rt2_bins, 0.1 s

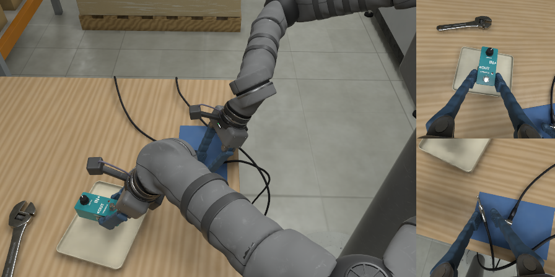R 549 18 24, 43 19 -88, 41 -91 0, 25. L 718 180 77, 54 -14 -83, -21 -98 2, 41. Camera 499 577 758, 4 -67 -74, -100 -6 0

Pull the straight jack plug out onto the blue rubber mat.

0 128 128 128 128 128 128 203 128 128 128 128 128 128 196
